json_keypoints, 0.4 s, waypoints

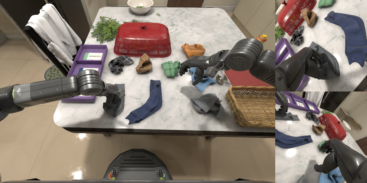R 464 -232 132, 0 0 -100, 82 57 0, 57, tips 15 11 124, 21 82 125, 4 83 125, -13 83 122, -27 85 109. L 389 123 29, -25 9 -96, -91 33 26, 21, tips 15 -29 125, 21 -65 126, 4 -65 126, -12 -66 121, -28 -67 110. Base. Head 0 52. Camera 107 -1 561, 55 0 -84, 0 -100 0
{"right": {"points": [463.5, -231.7, 252.0, 432.2, -253.6, 132.0, 494.9, -209.8, 132.0], "thumb": [14.6, 10.8, 124.4], "index": [21.3, 81.8, 125.4], "middle": [4.1, 82.8, 125.2], "ring": [-12.5, 82.9, 121.6], "little": [-27.4, 84.6, 109.2]}, "left": {"points": [418.5, 112.6, 144.9, 370.1, 129.9, 34.6, 407.2, 116.5, 23.8], "thumb": [15.0, -28.9, 124.5], "index": [21.0, -64.6, 125.6], "middle": [4.4, -65.0, 125.6], "ring": [-12.2, -65.6, 121.4], "little": [-27.9, -67.4, 109.6]}, "base": [0.0, 0.0, 0.000], "head": [0.001, 0.906]}

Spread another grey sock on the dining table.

{"right": {"points": [463.7, -231.8, 251.9, 432.6, -253.6, 131.8, 494.9, -210.0, 131.9], "thumb": [14.6, 10.9, 124.4], "index": [21.2, 81.9, 125.4], "middle": [4.1, 83.0, 125.3], "ring": [-12.5, 83.0, 121.6], "little": [-27.8, 84.3, 109.1]}, "left": {"points": [412.9, 114.5, 146.4, 371.5, 129.1, 32.6, 412.1, 114.5, 24.4], "thumb": [15.2, -28.0, 124.3], "index": [21.0, -66.5, 125.2], "middle": [4.4, -66.6, 125.1], "ring": [-12.2, -66.9, 121.4]}, "base": [0.1, -0.2, 0.000], "head": [-0.001, 0.904]}
